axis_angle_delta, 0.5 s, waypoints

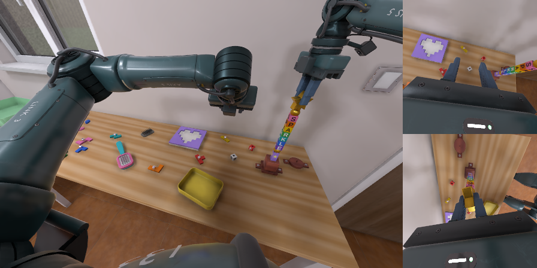R 570 -162 331, 0 0 -100, -95 -33 0, 19. L 518 38 298, 73 -1 -68, 0 -100 2, 45. Base. Head 16 38. Camera 113 24 496, 76 22 -61, 28 -96 0

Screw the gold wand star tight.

right position: 0.1 0.0 0.1; rotation: 0.00 -0.01 -1.00 54.4; gripper: 1.4
left position: 0.0 0.0 0.0
base: 0.0 0.0 0.0
